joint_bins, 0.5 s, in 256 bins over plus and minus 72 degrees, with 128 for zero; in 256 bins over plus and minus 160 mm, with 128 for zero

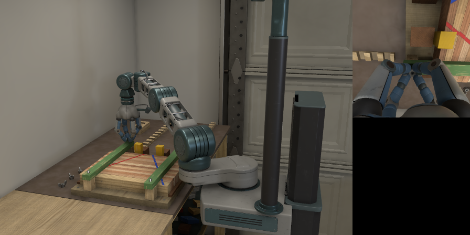R joints -31 77 59 31 -46 90 -46, 594 -241 113, 0 0 -100, 69 72 0, 14, tips 0 -14 157, 17 0 157, 0 20 157, -16 0 157. Torso joints 584. Base. Camera -111 1288 679, 29 -92 -27, -96 -29 -1

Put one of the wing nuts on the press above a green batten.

128 128 128 128 128 128 128 104 128 107 128 148 128 129 128 148 128 107 128 129 128 128 128 128
